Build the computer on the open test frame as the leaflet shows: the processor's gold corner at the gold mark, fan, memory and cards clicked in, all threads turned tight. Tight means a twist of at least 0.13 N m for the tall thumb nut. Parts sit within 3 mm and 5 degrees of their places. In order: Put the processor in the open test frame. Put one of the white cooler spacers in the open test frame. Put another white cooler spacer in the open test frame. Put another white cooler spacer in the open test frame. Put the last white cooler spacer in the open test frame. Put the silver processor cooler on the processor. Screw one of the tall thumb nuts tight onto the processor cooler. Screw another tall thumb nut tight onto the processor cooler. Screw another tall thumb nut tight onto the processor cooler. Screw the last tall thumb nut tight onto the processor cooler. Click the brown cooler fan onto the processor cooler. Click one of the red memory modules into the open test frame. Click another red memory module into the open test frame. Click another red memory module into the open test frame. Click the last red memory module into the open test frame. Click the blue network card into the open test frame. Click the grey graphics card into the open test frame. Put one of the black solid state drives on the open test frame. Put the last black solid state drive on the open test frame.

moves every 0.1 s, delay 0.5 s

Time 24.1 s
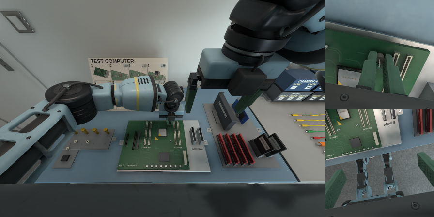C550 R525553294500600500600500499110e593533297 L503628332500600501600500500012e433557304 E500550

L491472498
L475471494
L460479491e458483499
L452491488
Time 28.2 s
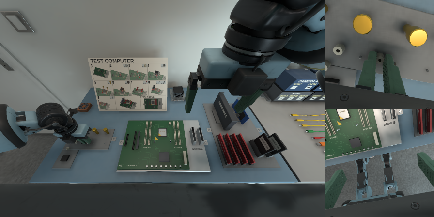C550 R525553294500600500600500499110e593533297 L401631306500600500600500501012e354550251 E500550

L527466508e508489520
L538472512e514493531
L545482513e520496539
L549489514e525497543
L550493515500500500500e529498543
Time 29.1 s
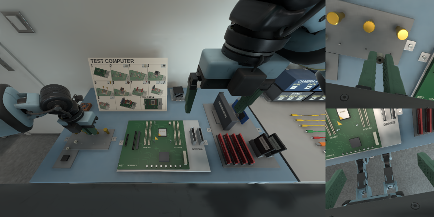C550 R525553294500600500600500499110e593533297 L417615311500600500600500501012e359545262 E500550

L549496515
L550496515
L550497515
L550498515500500500500e546498522
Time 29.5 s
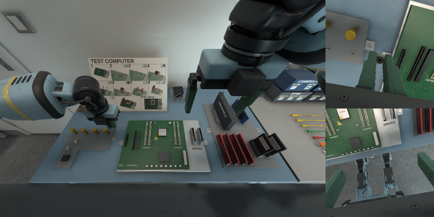C550 R525553294500600500600500499110e593533297 L436613317500600500600500501012e372545280 E500550

L548504514
L543510513
L528517509
L512520504
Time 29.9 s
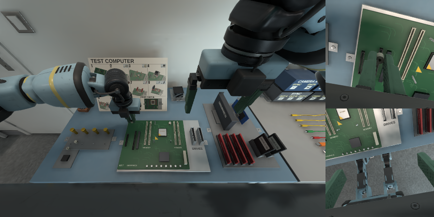C550 R525553294500600500600500499110e593533297 L460611325500600500600500501012e390545294 E500550

L502514501
L499505500
hold
hold
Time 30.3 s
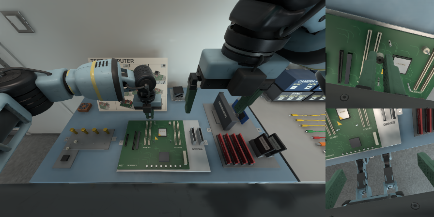C550 R525553294500600500600500499110e593533297 L480612331499600500600501501012e410546302 E500550

L500500500
hold
L500501500
L500505500
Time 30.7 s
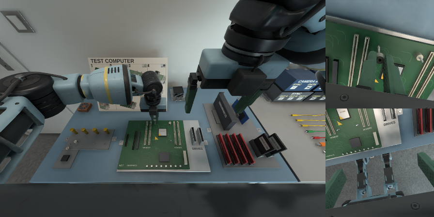C550 R525553294500600500600500499110e593533297 L483618332500600500600500501012e413549303 E500550

L500510500
L500512500
L500511500
L500513500
L500515500
L500513500
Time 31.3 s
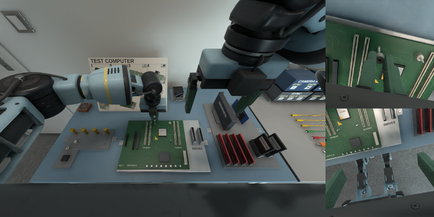C550 R525553294500600500600500499110e593533297 L483618332500600500600500501012e413550303 E500550

L500510500
L500506500
hold
hold
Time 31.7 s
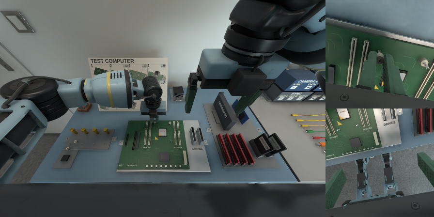C550 R525553294500600500600500499110e593533297 L483624332500600500600500501012e414553303 E500550

hold
L500501500500500500510
L500501500500500500509
hold
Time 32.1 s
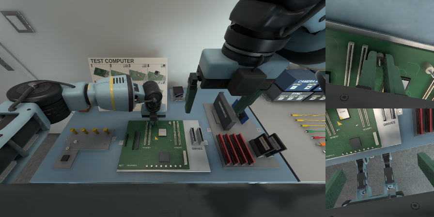C550 R525553294500600500600500499110e593533297 L483628332500600500600500501012e414555302 E500550

hold
L500493500
L500481500
L492472499
L477471494
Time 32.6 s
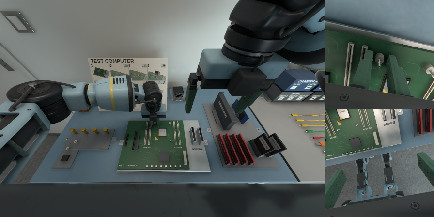C550 R525553294500600500600500499110e593533297 L483628332500600500600500501022e414555302 E500550

L464479491
L455491489e456490485
L451499487e455494481
L450502487e456497478
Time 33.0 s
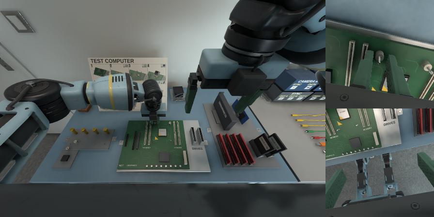C550 R525553294500600500600500499110e593533297 L483625332500600500600500501021e414553303 E500550

L450503488
L450504487
L451503487
L451503487
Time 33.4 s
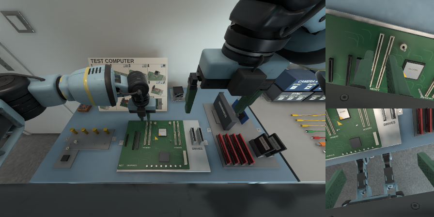C550 R525553294500600500600500499110e593533297 L469616328500600501600500501021e400548298 E500550

L450503488
L450504488e469498464
L451504488e471498462
L451503488500500500500e474498461
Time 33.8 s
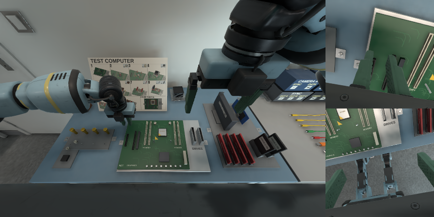C550 R525553294500600500600500499110e593533297 L448617322500600501600500501021e381547287 E500550

L450503487e476498460
L451503487
L451503488
L451503489
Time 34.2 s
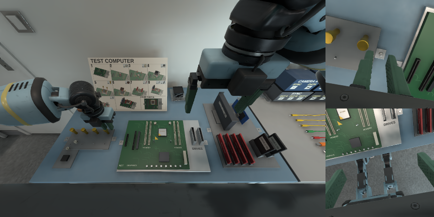C550 R525553294500600500600500499110e593533297 L426618317500600500600500501021e366547272 E500550

L459505490
L471508493
L484508496
L493504498
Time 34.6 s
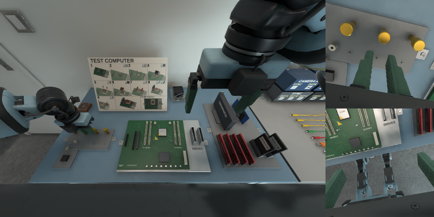C550 R525552294500600500600500499110e593533297 L405619311500600500600500501021e355546255 E500550

L499501500
hold
hold
L500500500
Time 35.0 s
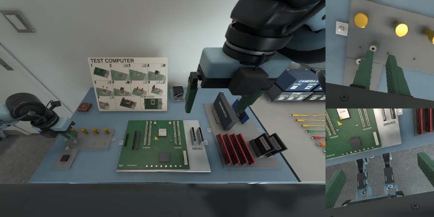C550 R525552294500600500600500499110e593533297 L389621307500600500600500501021e351546242 E500550

hold
L500505500500500500507
L500515500
L500520500
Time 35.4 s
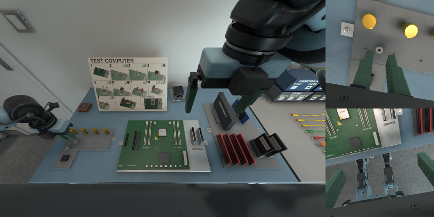C550 R525552294500600500600500499110e593533297 L386622306500600500600500501021e351547241 E500550

L500519500
L500514499
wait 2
L500500501
hold
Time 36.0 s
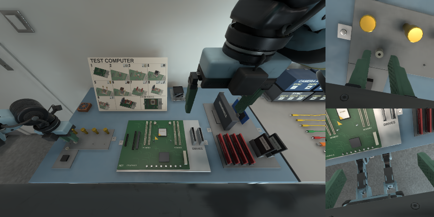C550 R525552294500600500600500499110e593533297 L386628306500600500600500501028e351548242 E500550

L500500500500500500472
hold
hold
hold
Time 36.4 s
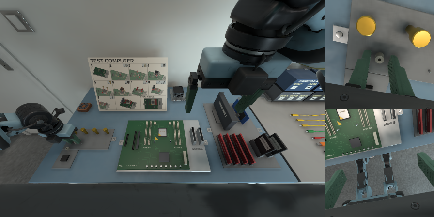C550 R525552294500600500600500499110e593533297 L386631306500600500600500501028e351549243 E500550

hold
hold
L501486500
L505472500
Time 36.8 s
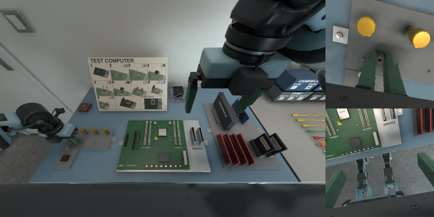C550 R525552294500600500600500499110e593533297 L386631306500600500600500501012e351549243 E500550

L518466499
L533467499e503490512
L545475499
L552484500
L555492499
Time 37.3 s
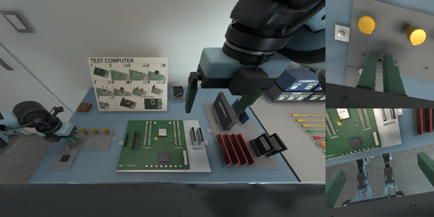C550 R525552294500600500600500499110e593533297 L386629306500600500600500501012e351548242 E500550

L555495499
L555497499
L555497499e526497543
L556497499
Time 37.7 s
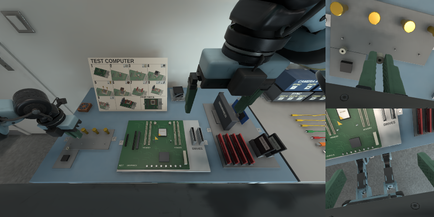C550 R525553294500600500600500499110e593533297 L401615306500600500600500501012e352545247 E500550

L555497499
L555497499
L555497500500500500500
L556497500
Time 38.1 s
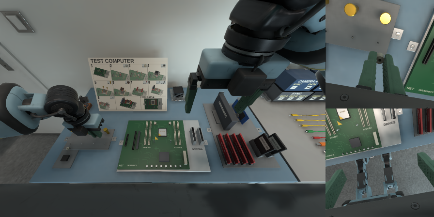C550 R525553294500600500600500499110e593533297 L426613306500600500600500501012e360545264 E500550

L555497499e549498532
L555497499e550497528
L555497500
L555497500
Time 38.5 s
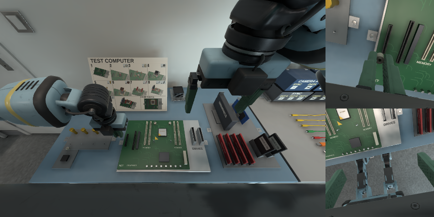C550 R525553294500600500600500499110e593533297 L446612306500600500600500501012e374545282 E500550

L555498500
L554504499
L550510499
L533518500
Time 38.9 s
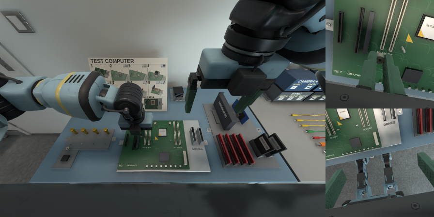C550 R525553294500600500600500499110e593533297 L471611306499600500600501501012e395545297 E500550

L514522500
L503515500
L500505500500500500500
hold
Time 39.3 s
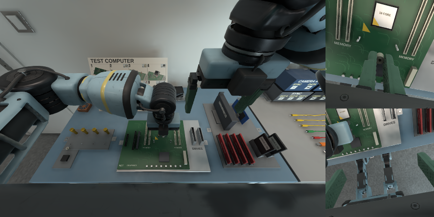C550 R525553294500600500600500499110e593533297 L497611306499600500600501501012e418546304 E500550

hold
L499505501
L499510501
L500511501
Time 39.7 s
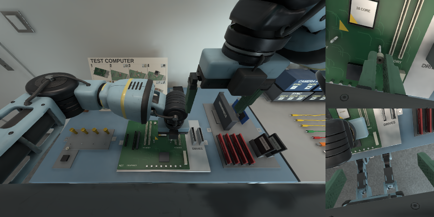C550 R525553294500600500600500499110e593533297 L504618306500600501600500501012e428551305 E500550

L501511500
L500513500
L500515500
L500513500
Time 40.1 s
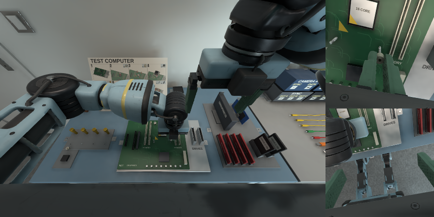C550 R525553294500600500600500499110e593533297 L503619306500600500600500501012e428552305 E500550

L500510500
hold
hold
L500501500
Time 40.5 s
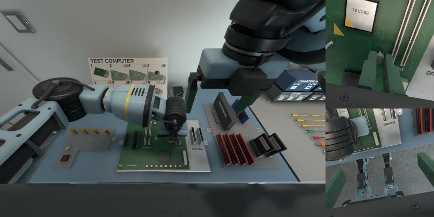C550 R525553294500600500600500499110e593533297 L503625306499600500600501501011e428554304 E500550

hold
L500501500500500500510
hold
hold
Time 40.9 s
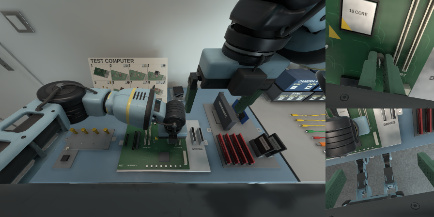C550 R525553294500600500600500499110e593533297 L504628306500600500600500501011e428557304 E500550

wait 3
L500498500
L500486500e499489501
L497473500e495481502
L481470499
L463476497
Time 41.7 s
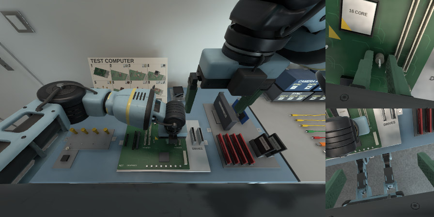C550 R525553294500600500600500499110e593533297 L504628306500600501600500501021e428557304 E500550

L451486498
L447497497
L445503496
L445504497
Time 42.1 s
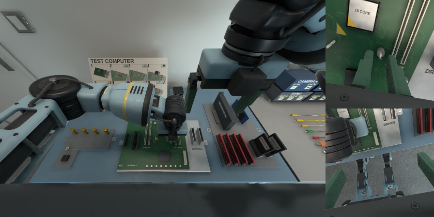C550 R525553294500600500600500499110e593533297 L502621306500600501600500501021e427553304 E500550

L445505497e448497476
L445504497e450496472
L445504497e452497468
L445504497e454497464
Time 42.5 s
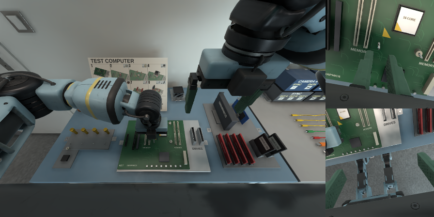C550 R525553294500600500600500499110e593533297 L481616304500600501600500501021e408548302 E500550

L445504496
L445503497500500500500
L445504497
L445504497
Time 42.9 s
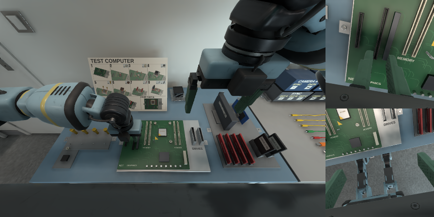C550 R525553294500600500600500499110e593533297 L460618303500600501600500501021e386548291 E500550

L446504497
L446504497
L445503497500500500500
L445503497
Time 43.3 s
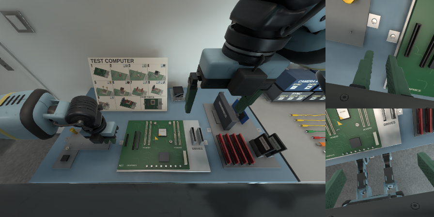C550 R525553294500600500600500499110e593533297 L433619301500600501600500501021e366547273 E500550

L446504497
L448504498
L457503498
L470502499
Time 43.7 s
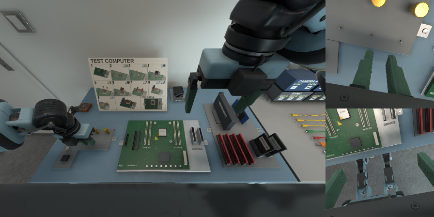C550 R525553294500600500600500499110e593533297 L413621300500600500600500501021e354547253 E500550

L485501499
L495500500
hold
hold
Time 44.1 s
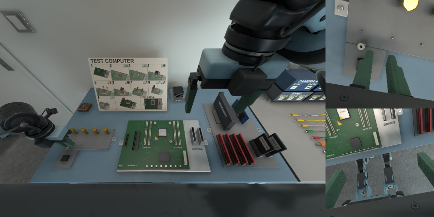C550 R525553294500600500600500499110e593533297 L389622298500600500600500501021e350547235 E500550

hold
L500510500500500500507
L500519500
L500521500
L500517500
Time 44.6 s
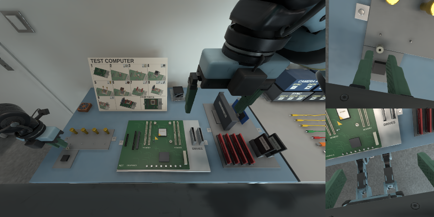C550 R525553294500600500600500499110e593533297 L381623298500600500600500501021e349546231 E500550

L501510500
hold
L500500500
hold
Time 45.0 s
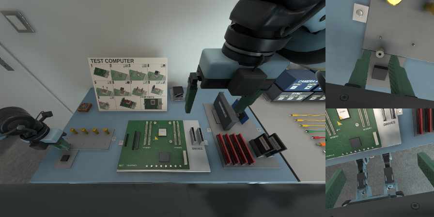C550 R525553294500600500600500499110e593533297 L381628298500600500600500501028e349547232 E500550

L500500500500500500472
hold
hold
hold
hold
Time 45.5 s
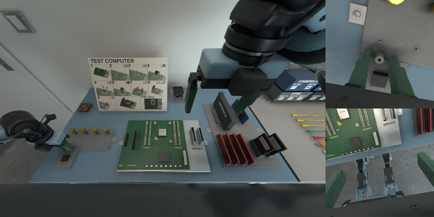C550 R525553294500600500600500499110e593533297 L381632297500600500600500501028e349548234 E500550

hold
L501487500
L504473500
L517465501
L532466502
L544474503e503494524
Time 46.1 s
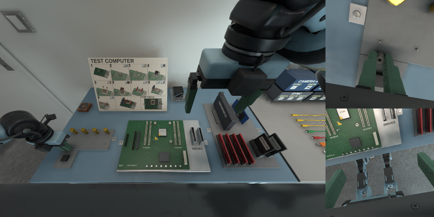C550 R525553294500600500600500499110e593533297 L381632297500600500600500501012e349548234 E500550

L550484503
L552491503
L554496503
L554496504
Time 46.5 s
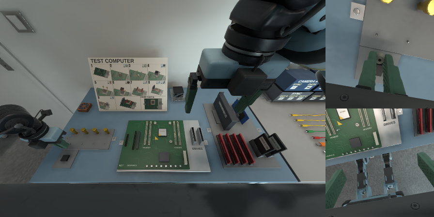C550 R525553294500600500600500499110e593533297 L384622298500600500600500501012e349547232 E500550

L554496504500500500500e522496548
L554497503e526495548
L554496503e532496548
L554496504
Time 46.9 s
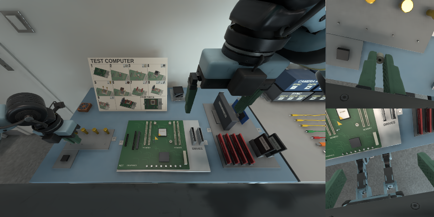C550 R525553294500600500600500499110e593533297 L402614299500600500600500501012e352545245 E500550

L554497504
L554497503
L554497504
L554497504e548497533
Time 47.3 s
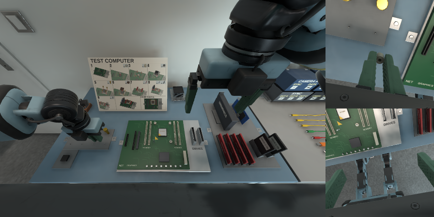C550 R525553294500600500600500499110e593533297 L428612301499600500600501501012e361543266 E500550

L554498504
L553503504
L548511503
L531518502
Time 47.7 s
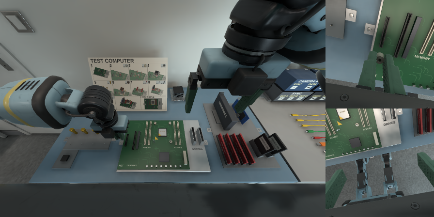C550 R525553294500600500600500499110e593533297 L452611303500600500600500501012e378543285 E500550

L513521501
L503514500
L500505500500500500500
hold
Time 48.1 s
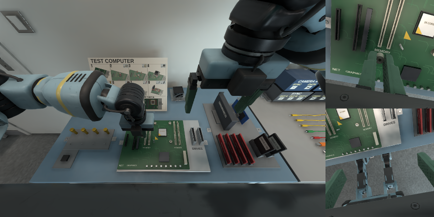C550 R525553294500600500600500499110e593533297 L475611305500600500600500501012e399544298 E500550

hold
hold
hold
L500504500
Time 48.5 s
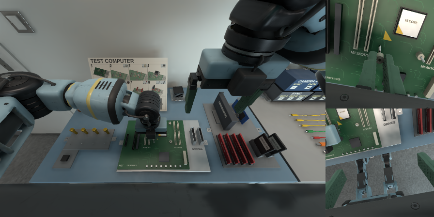C550 R525553294500600500600500499110e593533297 L484618306500600500600500501012e408549301 E500550

L500509500
L500512500
L500511501
L500512501
L500514500
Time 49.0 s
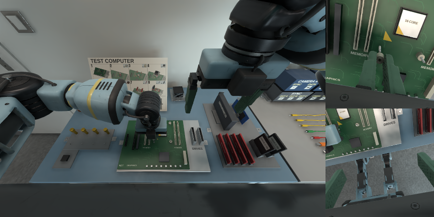C550 R525553294500600500600500499110e593533297 L484618306500600500600500501012e408549301 E500550

L500513500
L500510500
L500506500
hold
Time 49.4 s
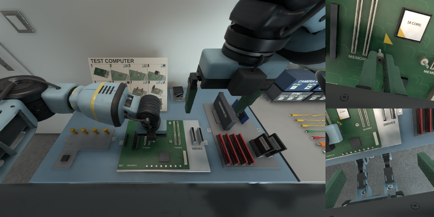C550 R525553294500600500600500499110e593533297 L483622306500600500600500501012e408551301 E500550

hold
hold
R500500500500500500476 L500501500500500500510
L500501500500500500509
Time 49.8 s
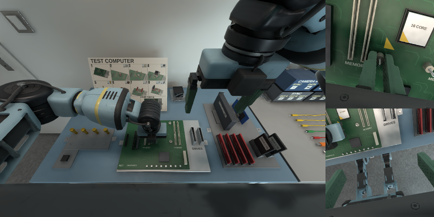C550 R525553294500600500600500499110e593533297 L483628306500600500600500501012e409554301 E500550

hold
hold
R500504507501500500500e504498498 L500492500
R499512519503500500500e508494495 L500478500e498484501
R498520531504499500500e512491493 L491469502
